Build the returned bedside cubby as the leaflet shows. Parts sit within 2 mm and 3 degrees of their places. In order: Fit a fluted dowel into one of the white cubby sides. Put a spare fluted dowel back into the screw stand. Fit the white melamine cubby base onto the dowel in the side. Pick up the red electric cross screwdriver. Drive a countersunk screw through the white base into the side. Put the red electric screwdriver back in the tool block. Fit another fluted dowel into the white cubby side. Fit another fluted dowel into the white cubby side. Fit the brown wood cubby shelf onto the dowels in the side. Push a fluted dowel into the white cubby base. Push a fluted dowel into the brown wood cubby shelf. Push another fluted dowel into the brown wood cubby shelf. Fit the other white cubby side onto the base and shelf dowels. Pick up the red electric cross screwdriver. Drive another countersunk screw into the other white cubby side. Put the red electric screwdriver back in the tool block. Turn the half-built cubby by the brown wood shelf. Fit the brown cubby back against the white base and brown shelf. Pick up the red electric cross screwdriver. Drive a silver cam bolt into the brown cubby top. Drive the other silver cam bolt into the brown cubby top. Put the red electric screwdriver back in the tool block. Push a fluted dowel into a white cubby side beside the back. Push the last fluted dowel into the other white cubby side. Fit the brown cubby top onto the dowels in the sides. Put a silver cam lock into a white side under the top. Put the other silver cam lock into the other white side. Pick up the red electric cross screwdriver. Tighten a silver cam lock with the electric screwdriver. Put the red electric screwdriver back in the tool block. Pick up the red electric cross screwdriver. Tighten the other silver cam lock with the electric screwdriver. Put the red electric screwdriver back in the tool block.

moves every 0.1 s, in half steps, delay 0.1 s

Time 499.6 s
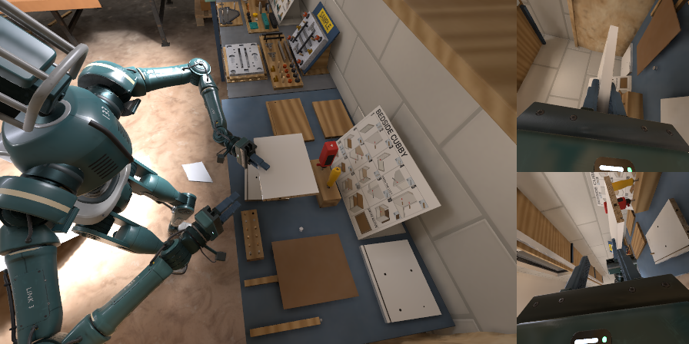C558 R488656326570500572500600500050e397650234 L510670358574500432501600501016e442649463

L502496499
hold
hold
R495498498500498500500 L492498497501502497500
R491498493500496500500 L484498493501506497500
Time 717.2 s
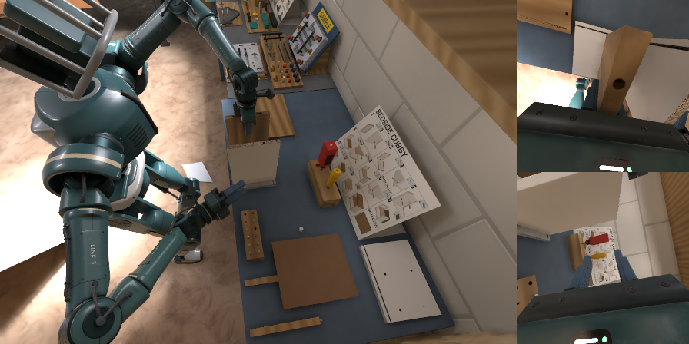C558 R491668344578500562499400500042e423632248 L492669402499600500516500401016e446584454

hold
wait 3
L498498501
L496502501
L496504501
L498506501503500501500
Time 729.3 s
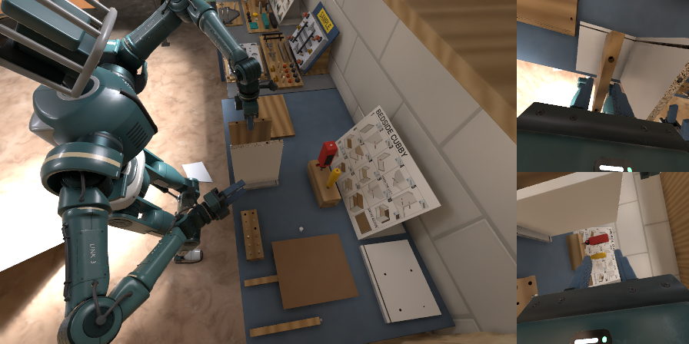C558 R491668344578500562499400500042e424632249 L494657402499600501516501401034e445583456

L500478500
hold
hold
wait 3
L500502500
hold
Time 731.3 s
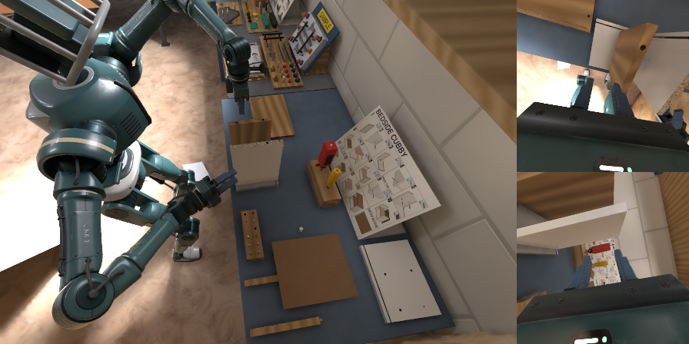C558 R481668358578499562499400500042e414632262 L484653416499600501517501401034e434582470

L500500500 B482536501
B481536501
B481536501
B481535501
B483533501
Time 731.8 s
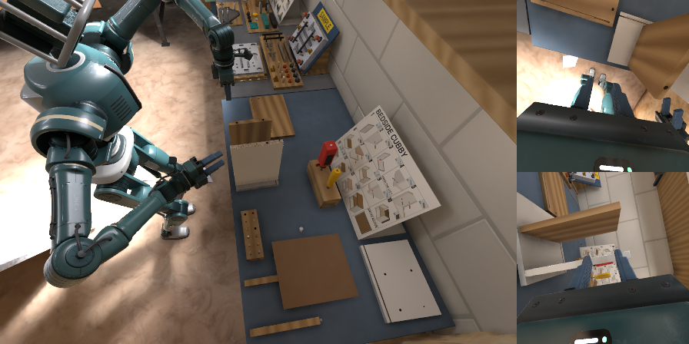C558 R469668376578500563499400500042e402632280 L471653434499600501517501401034e421582488

B484530501
B486527501
B488524500
B491519500
B493513500
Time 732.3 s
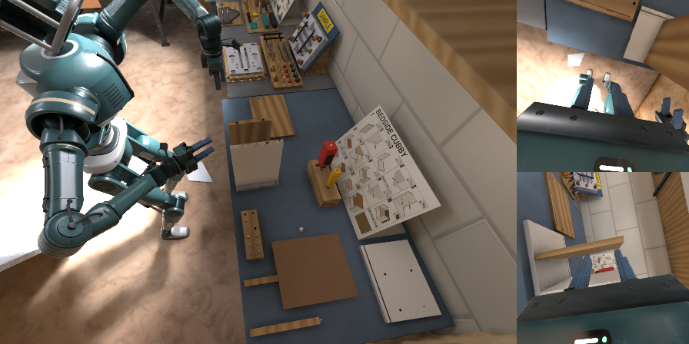C558 R459668390578500563499400500042e393632293 L461653449499600501517501402034e412582501

B496507500
hold
hold
hold
hold
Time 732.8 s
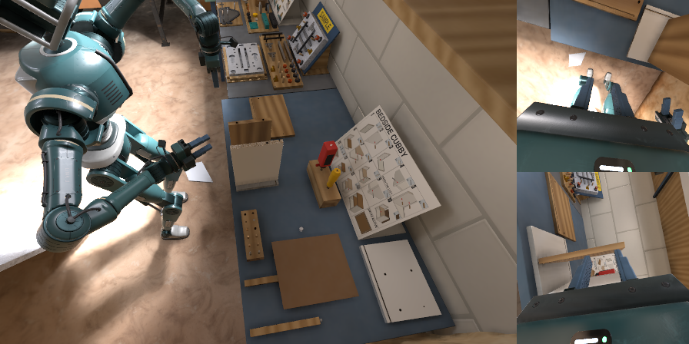C558 R458668391578500563499400500042e392632295 L460653449499600501517501402034e411582503

hold
R503496497501502502476
R507488491500504506500
R516472476500510515500
R523460465501516523500
R523458461502518527500
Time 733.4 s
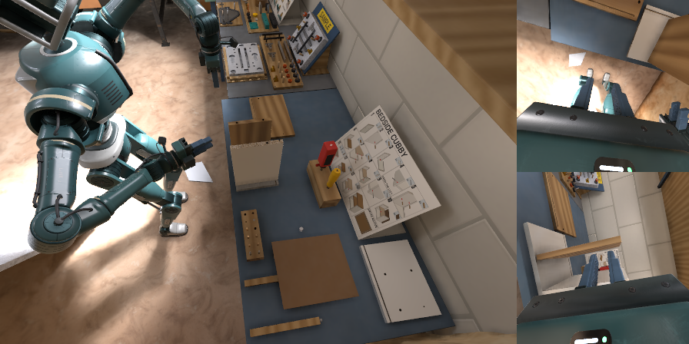C558 R462662385582510556512401499018e386629293 L460653449499600501517501402034e411582503

R522460463501518525500
R523462465501516525500
R524468463502516527500
R524474458501518530500
R525482455501520530500
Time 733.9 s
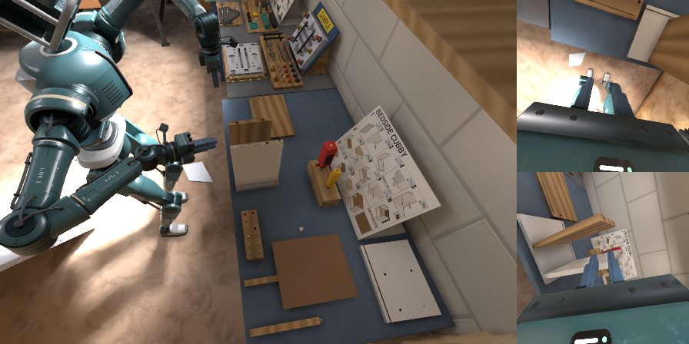C558 R468654376585529544534406496018e377626291 L460653449499600501517501402034e411582503

R526488451501522534500
R532498440501528540500
R536506434501532547500
R535512432503532551500
R535512430503532551500
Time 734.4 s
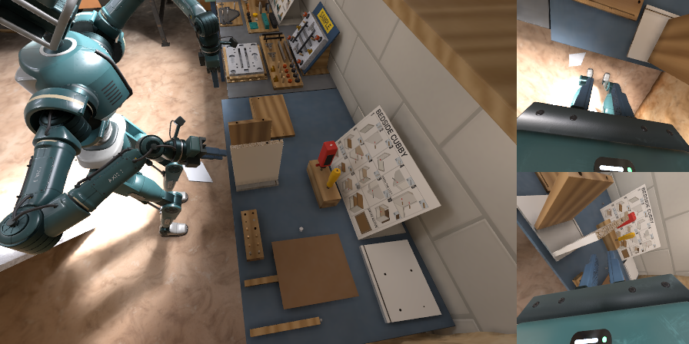C558 R477653360576560524564426482018e383625292 L460653449499600501517501402034e411582503

R533512431502532549500
R531514432501532547500
R528526435501530547500
R526542440501528545500e554490522
R523564444499526541500e549492521 Le501496497
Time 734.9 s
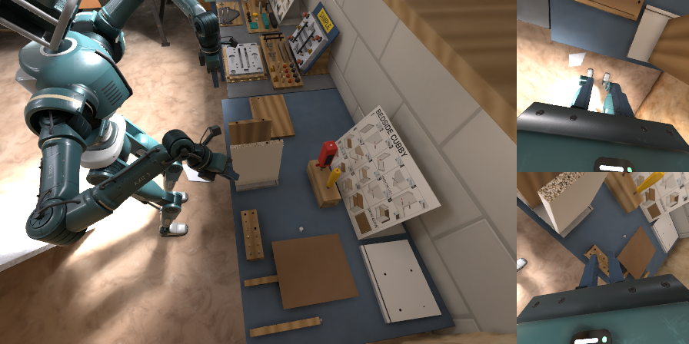C558 R486661341544590506583463458018e397623297 L460652449499600501517501402034e411581503

R522582448500526537500
R519594451499524535500
R518598452500522532500
R518598454500522532500
R517592457499520530500
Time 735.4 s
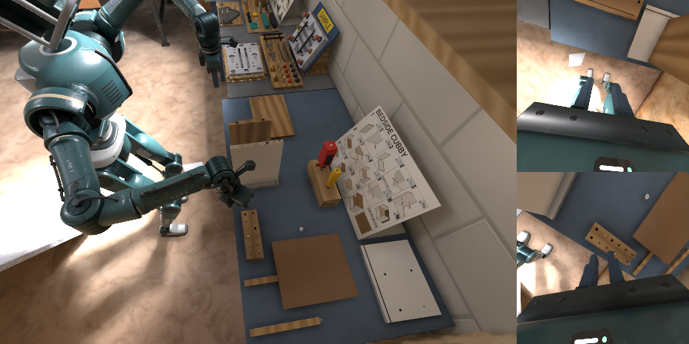C558 R491687328513599501580490441018e411626304 L460653449499600501517501402034e411581502

R516586464499518524500e550520538
R512576471498514518500
R508558482500508511500
R501542493
R501526497
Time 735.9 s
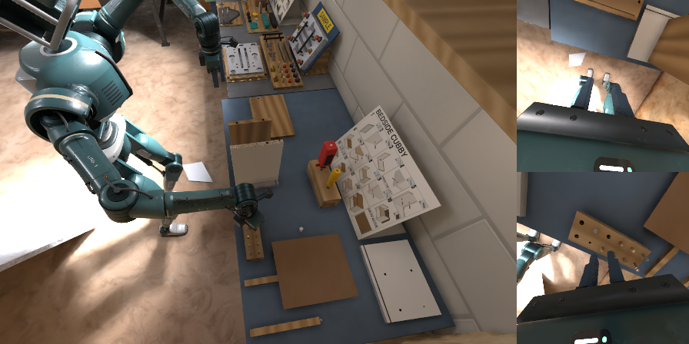C558 R493704323500600501575500434018e420632312 L460653449499600501517501402034e410581502

R502512499
R500504500498500501500
hold
hold
R500504500
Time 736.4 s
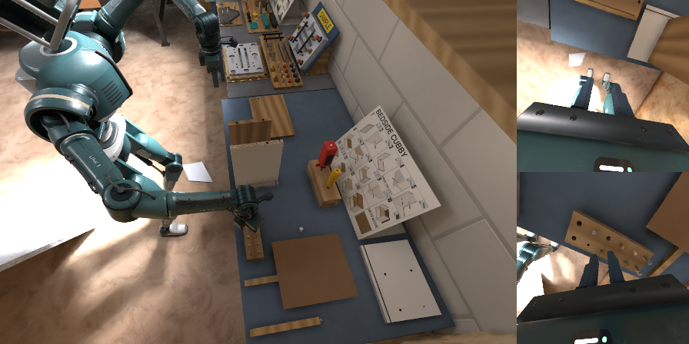C558 R493705323500600500575500434018e421633313 L460653449499600501517501402034e410581502

R498508501
R496514501
R494520500
R496524500
R498524501
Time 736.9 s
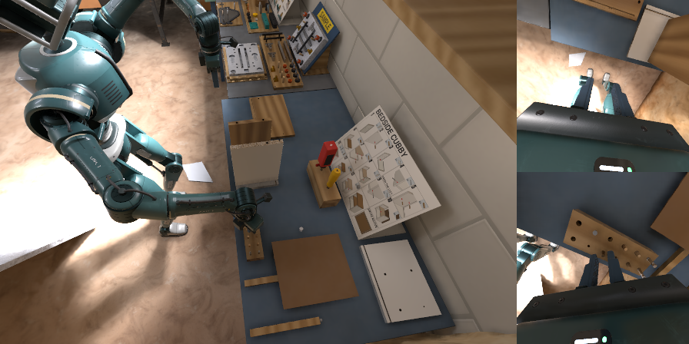C558 R492709323500600500575500434018e420634313 L460653449499600501517501402034e410582502

R500516500
R502508499
hold
hold
R498500501500500500482
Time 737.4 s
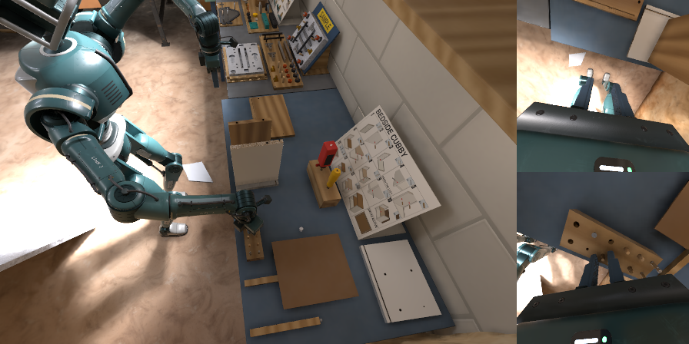C558 R492711323500600500575500434018e421635313 L460653449499600501517501402034e410581502

hold
R500500500
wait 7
R500502500
hold
hold
R500498500
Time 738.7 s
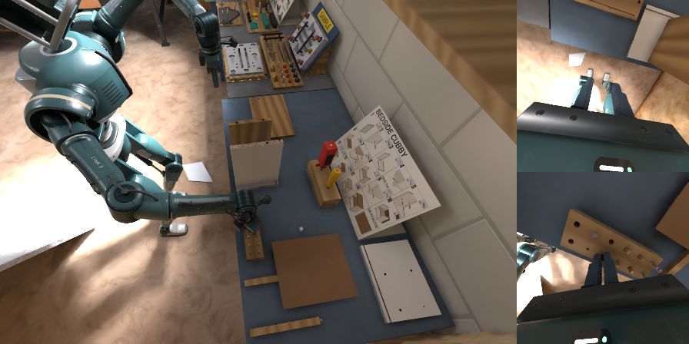C558 R492711323500600500575500434006e421635313 L460653449499600501517501402034e410581502

R500492500
R501474497
R502456499
R500436500
R498418501e489464487
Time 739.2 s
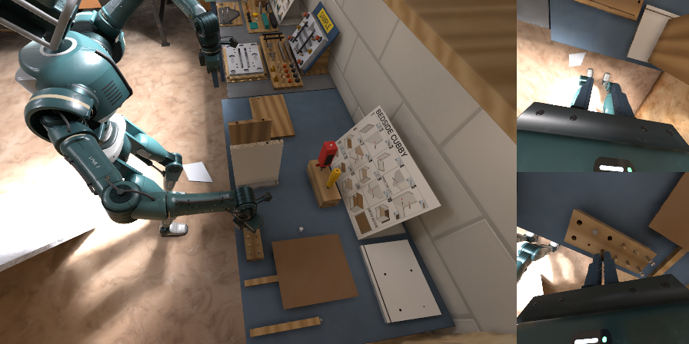C558 R492702323500600500575500434006e419632312 L460653449499600501517501402034e410582502

R500404500e489460489
R501396502e495462493
R500392500e495462498
R500390500
R500390500
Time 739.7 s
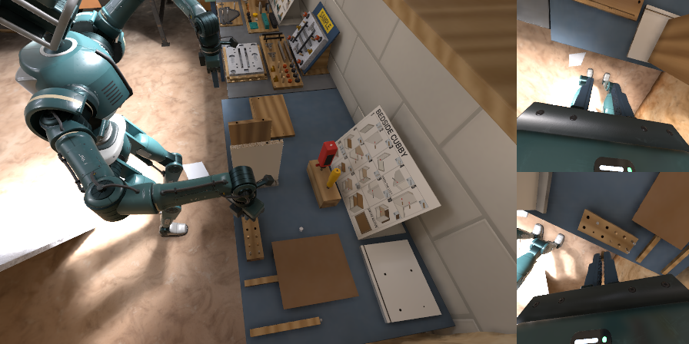C558 R492674323500600500575500434006e418622310 L460653449499600501517501402034e410582502

R501392502
R501394504500502500500
R503398507
R507414523
R515434543
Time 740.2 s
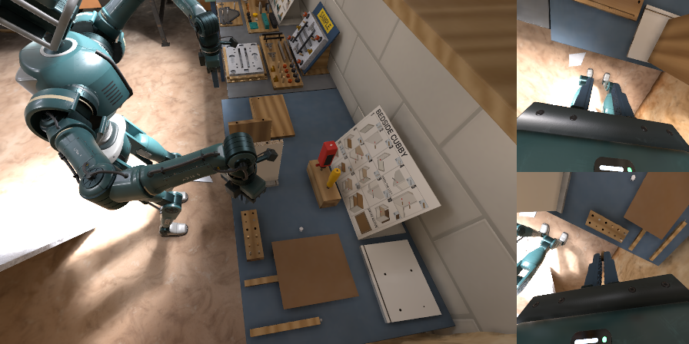C558 R493645326500600500575500434006e421613314 L460653449499600501517501402034e410582502

R523460568e531472541
R528480588e534478547
R531492600
R532498603
R533498605
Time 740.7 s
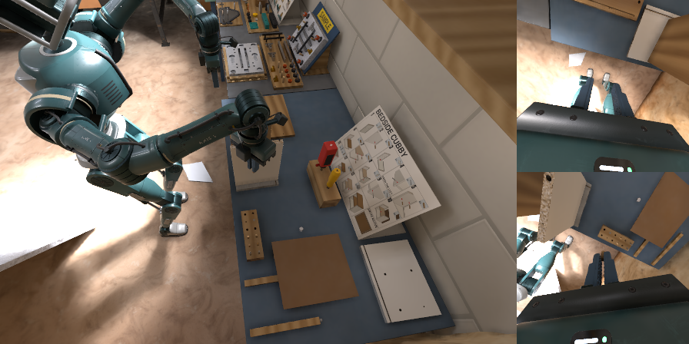C558 R501640352500600500575500434006e431608328 L460653449499600501517501402034e411581502

R533498605501500497500
R532500601
R531502595
R525512578
R518522557e513502549
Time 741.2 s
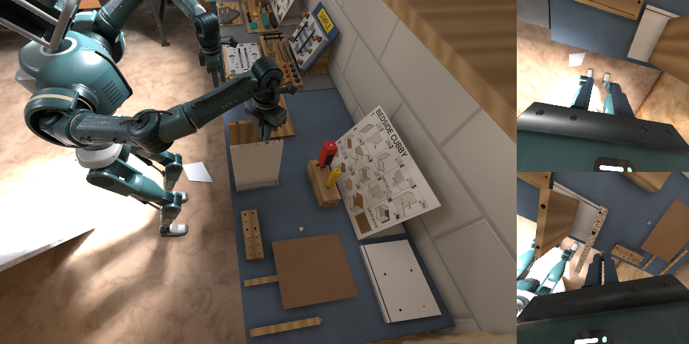C558 R508642377500600500575500434006e440607349 L460653449499600501517501402034e411581502

R511528532
R505528513
R501522504
R500512500
hold
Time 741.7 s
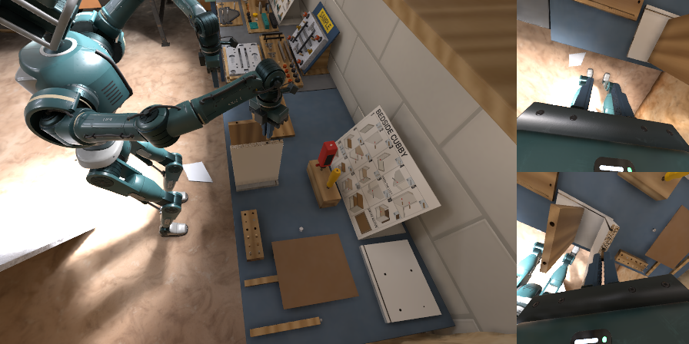C558 R509648379500600500575500434006e441609352 L460653449499600501517501402034e410582502

hold
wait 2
R499502498
R500508496
R500514496
R500514500
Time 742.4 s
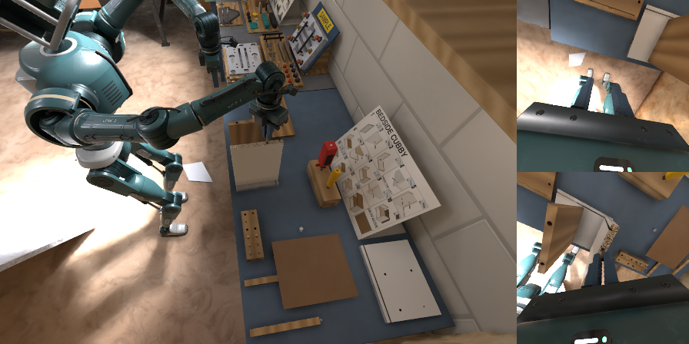C558 R509650379500600500575500434006e441610351 L460653449499600501517501402034e410582502

R501512502
R500506500
hold
hold
hold
R500504500
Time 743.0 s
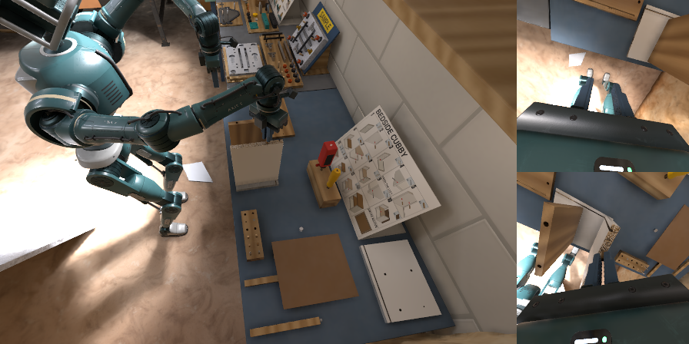C558 R509651379500600500575500434006e441611350 L460653449499600501517501402034e410582502

R500510500
R500516500
R500520500
R500520500
R500520500
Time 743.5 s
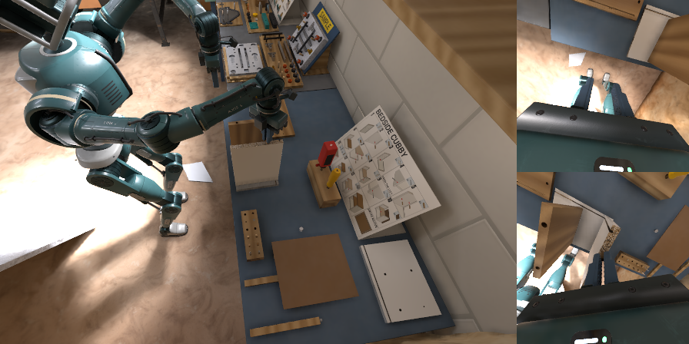C558 R509653379501600501575499434006e441612349 L460653449499600501517501402034e410582502

hold
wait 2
R498512501
R498508501499500503510
R498502501501500502508
R498498501
